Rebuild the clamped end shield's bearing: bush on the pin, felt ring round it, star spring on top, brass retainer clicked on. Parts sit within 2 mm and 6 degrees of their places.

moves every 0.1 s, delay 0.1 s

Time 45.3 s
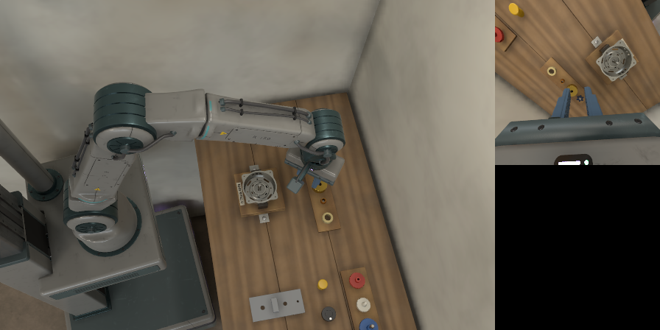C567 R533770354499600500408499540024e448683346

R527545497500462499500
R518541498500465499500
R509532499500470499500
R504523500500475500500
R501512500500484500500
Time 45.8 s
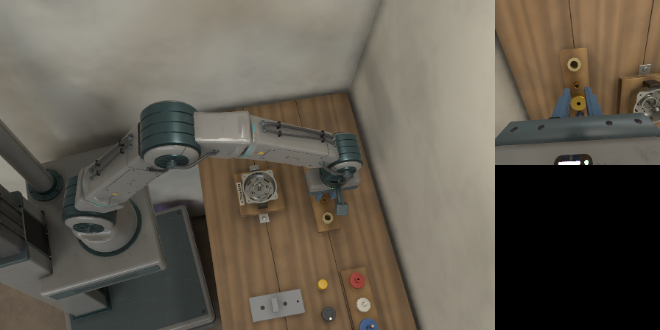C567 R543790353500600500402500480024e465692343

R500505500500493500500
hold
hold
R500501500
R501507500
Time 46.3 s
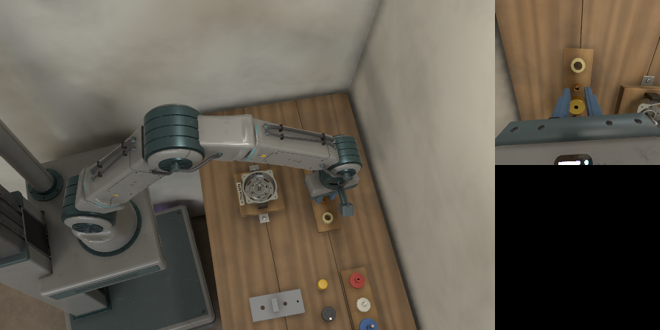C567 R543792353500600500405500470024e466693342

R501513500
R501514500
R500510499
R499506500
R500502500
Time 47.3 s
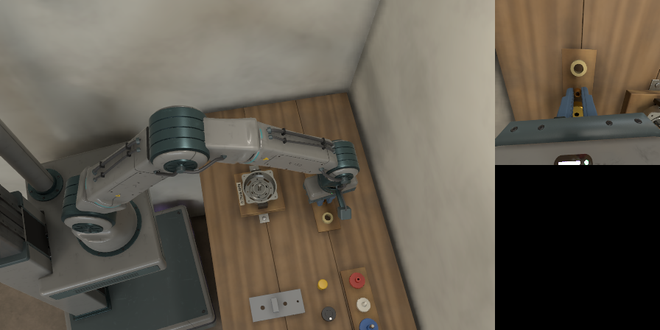C567 R544798353500600500405500470013e468695342

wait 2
R500493500
R498485500
R492475501
R482470503
R467470506
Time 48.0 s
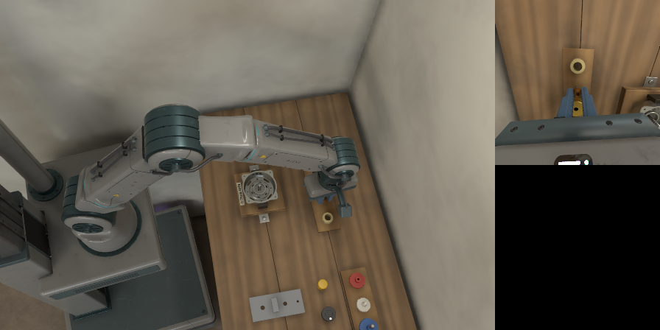C567 R543792353500600500405500470013e465693342

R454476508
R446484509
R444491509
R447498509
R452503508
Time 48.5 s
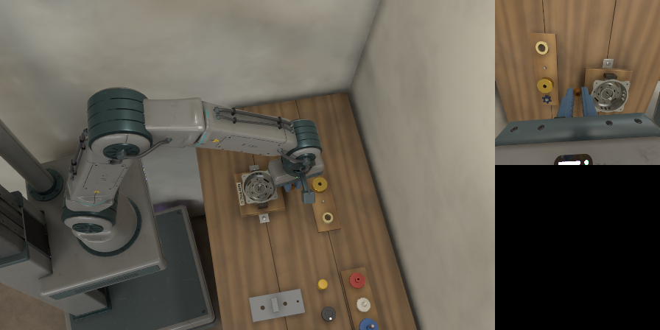C567 R520782357501600500405501470013e443681343

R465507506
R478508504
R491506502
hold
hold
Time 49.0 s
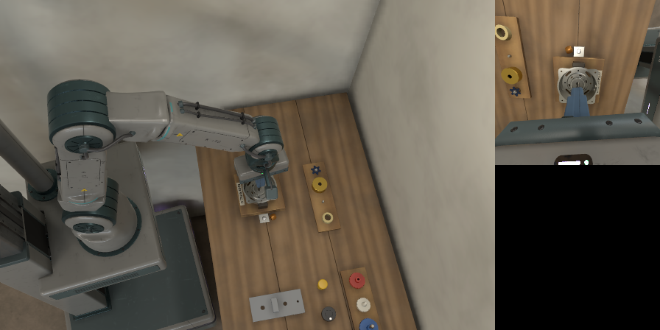C567 R504784359501600500405500470000e432678344

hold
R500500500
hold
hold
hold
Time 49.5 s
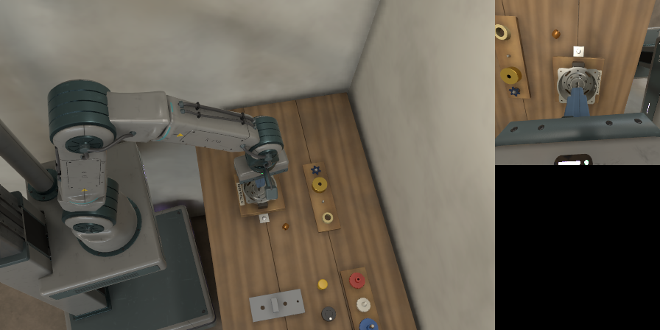C567 R504784359500600500405500470000e432678344

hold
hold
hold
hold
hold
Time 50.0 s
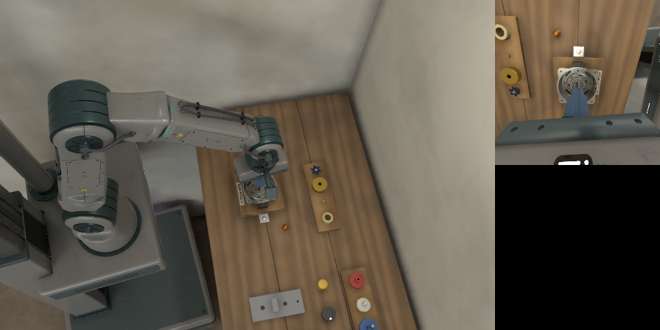C567 R504784359500600500405500470000e432678344

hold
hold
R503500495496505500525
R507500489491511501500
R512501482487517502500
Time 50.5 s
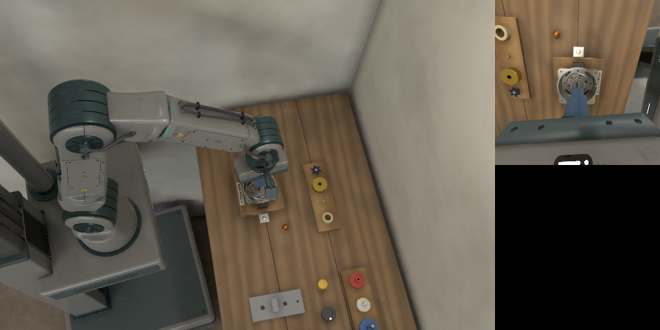C567 R505784359500600498404500472009e432678344

R517501476484521503500
R519502472482523503500
R520504471480525503500
R519507471479526503500
R518511473479526503500
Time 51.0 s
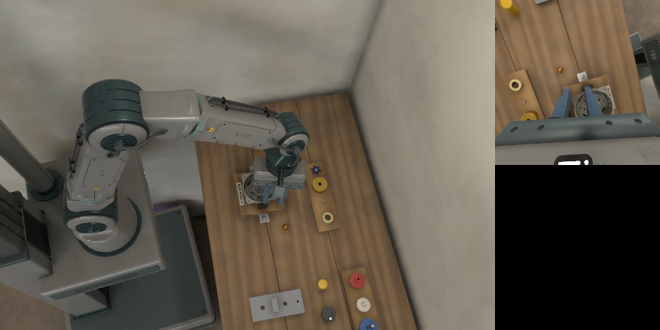C567 R513785347490596472401493509025e446682347

R515516477481524503500
R510519482483522503500
R505517489485518502500
R501512495488514502500
R499506499493508501500
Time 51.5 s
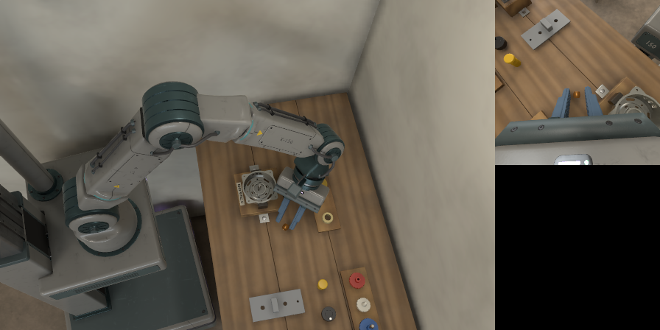C567 R519793336470582451413497550025e466694353

hold
hold
hold
R501508500
R501515500
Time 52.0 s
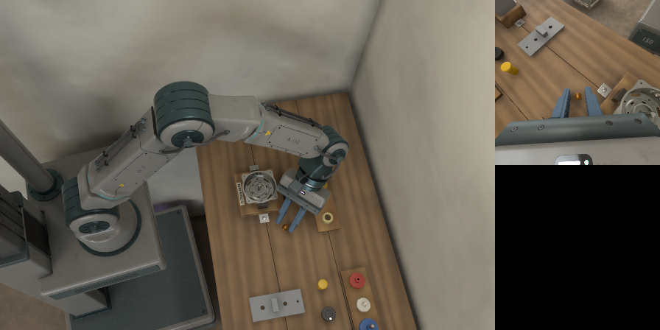C567 R519795336465579449417500556025e469697355

R501516500
R500510500
hold
R500502500
R500502500500500500485
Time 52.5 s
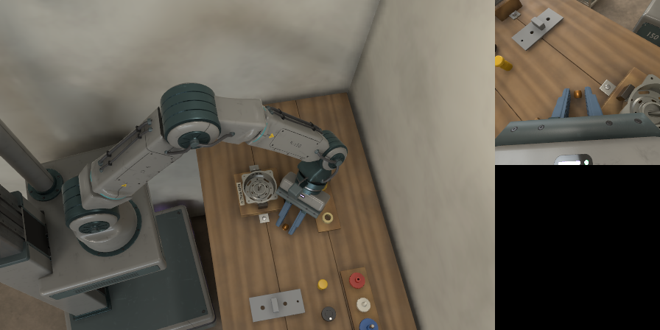C567 R520800336465579449417500556025e472699356

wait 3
R500502500500500500496
hold
hold
R500496500
R500491500502500499500
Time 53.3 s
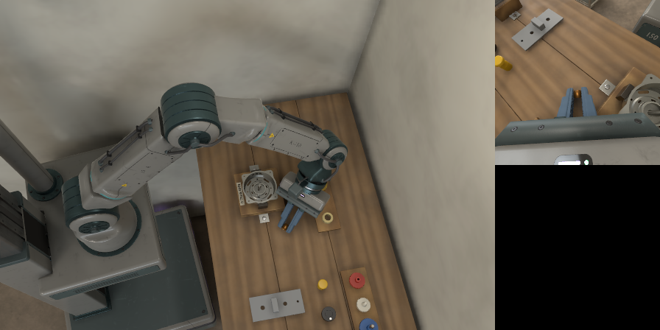C567 R519800336465578448417500556013e472699356

R500490499506500495500
R500494499512500491500
R500496499518501488500
R500495500522500485500
R500492500526500482500
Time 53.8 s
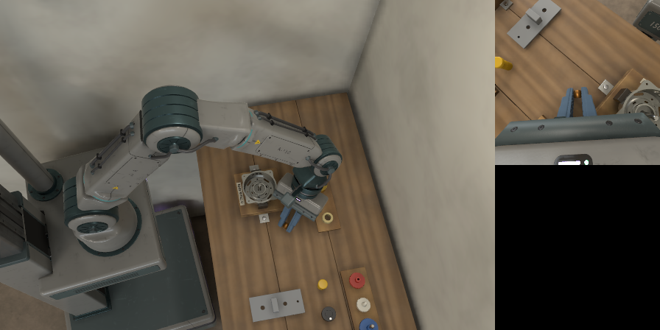C567 R520796336476590465417500556013e465693351

R499492501528500481500
R500498501529500481500
R500506501529500481500
R501509501527500481500
R501508500525500482500
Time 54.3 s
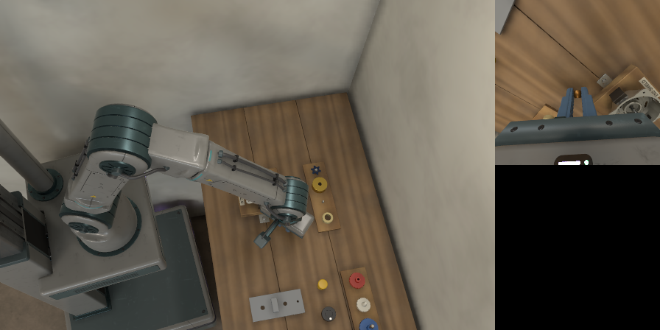C567 R519796337508599512417499556013e448683336

R501505501521500485500
R500504500517500489500
R500505501510500494500
R500507501
R500505501
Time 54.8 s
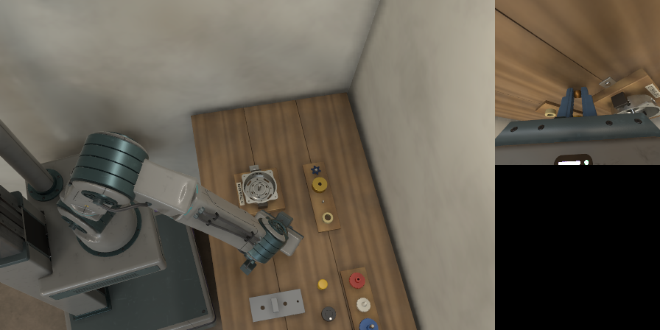C567 R520799337526588539418500557013e444683324

R500503500500500500512
hold
hold
hold
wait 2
R500494500
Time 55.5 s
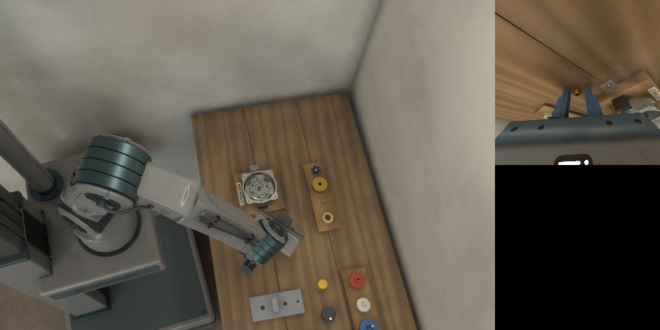C567 R520800337526588539418499557025e445684323

R500489500499500500500
R500489500493500504500
R499494501487499509500
R500495502481499514500
R501493501478500515500
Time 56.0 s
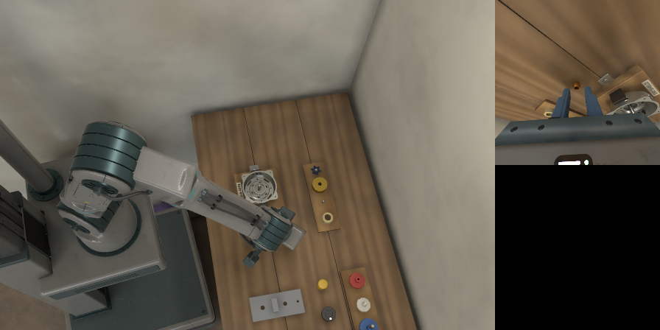C567 R519796337519594528417500556025e443682328

R502492500478501514500
R501494499482501512500
R500497498489501508500
hold
R499499499499500500500
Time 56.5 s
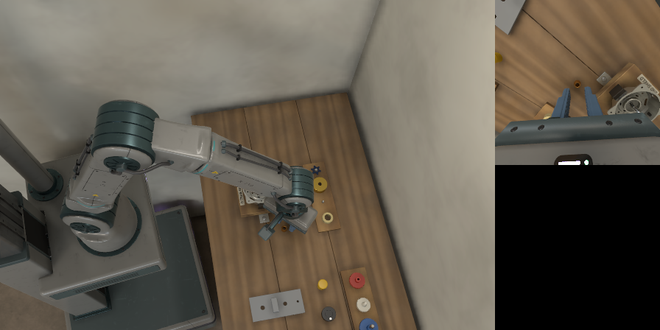C567 R520793337500600500418500557025e449683338

hold
R500501500
R498506498
R497510496
R497512497
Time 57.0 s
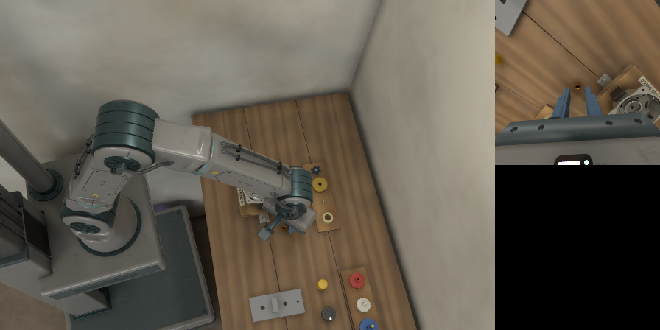C567 R519795336500600500417500556025e449683338

R499511499
R500510500
R500507500
R500504500
hold
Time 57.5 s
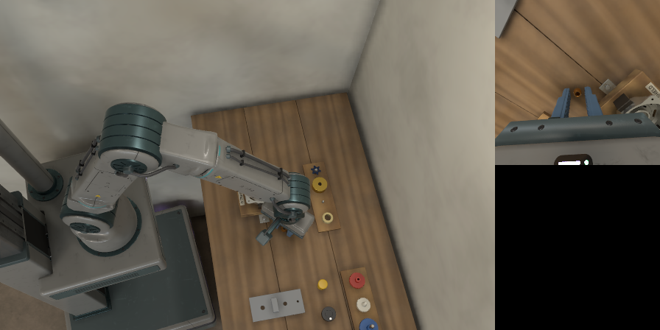C567 R519799336500600500417500556025e451685338

hold
R500500500500500500475
hold
hold
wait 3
R500493500
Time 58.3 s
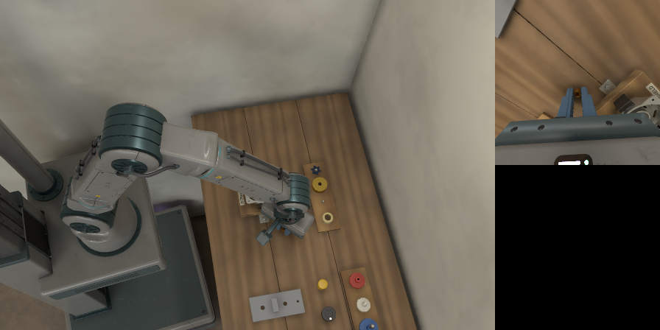C567 R519800336500600500417500556013e451685338

R499484501500498500500
R496472505500490500500
R492465512500480501500
R485465526500471501500
R478472538500465500500
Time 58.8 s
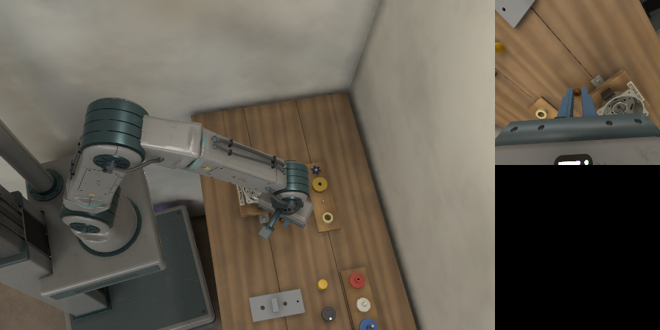C567 R517788339500600500408500540013e445682338

R473484545500461500500
R473495543501461500500
R480504532501466501500
R488508519500474501500
R495507509500485500500
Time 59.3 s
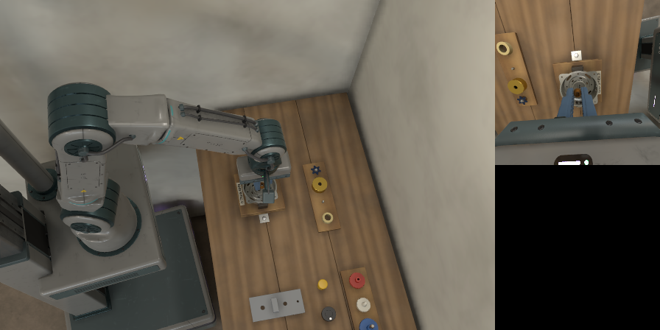C567 R505783358500600500402500478013e432678342

hold
hold
hold
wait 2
R501501499
R501502499
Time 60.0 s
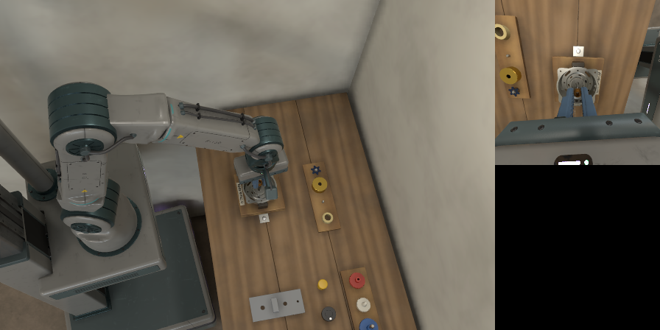C567 R504785359500600500405500470013e432678343

R500503499
R500505500
R500506500
R500506500
R500506500
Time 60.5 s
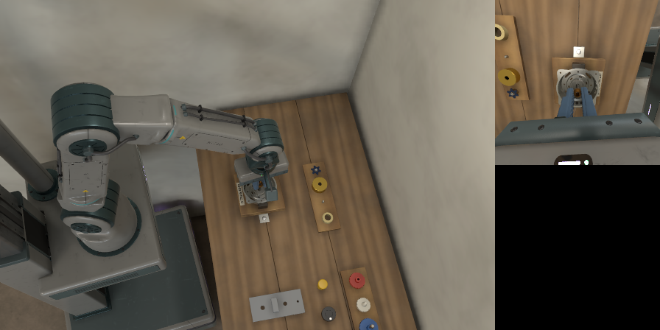C567 R504787359500600500405500470013e434678343

R500506500
R500506500
R500506500
R500506500
R500506500
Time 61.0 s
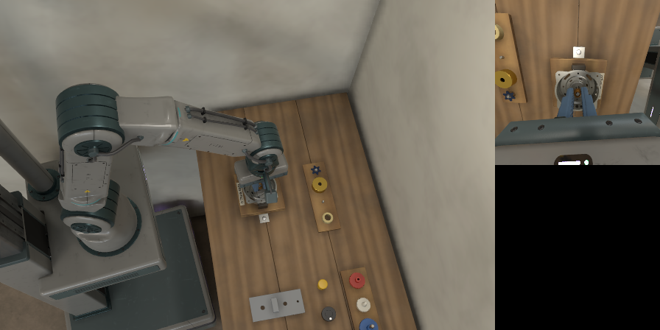C567 R504789359500600500405500470013e435679342

R500506500
R500506500
R500505500
hold
hold
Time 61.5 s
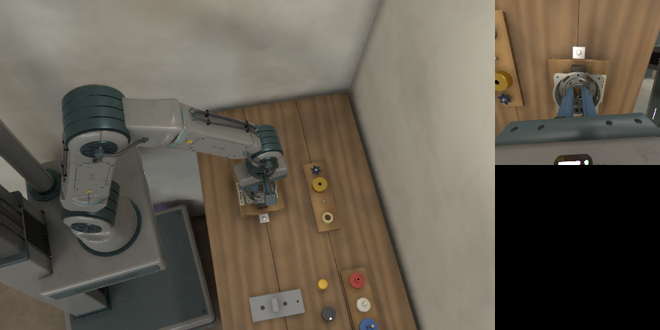C567 R504793359500600500405500470013e437679342

hold
R500500500500500500512
hold
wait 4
R500497500
R500493500
